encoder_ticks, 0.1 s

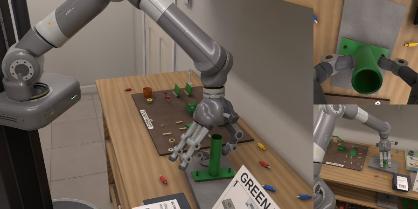R joints -34 46 -43 90 11 56 110, 700 0 105, 13 -18 -97, -75 -66 2, 42, tips 0 -34 158, 30 116 164, 0 31 160, -30 120 161. Torso joints 740. Camera 818 -793 675, -31 83 -46, 94 35 0
1660,2576,1555,3067,2170,2688,3301,42,0,-34,158,30,116,164,0,31,160,-30,120,161,740

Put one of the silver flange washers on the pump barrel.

1648,2559,1544,3068,2154,2708,3301,43,0,-34,158,30,124,158,0,31,160,-30,124,157,741
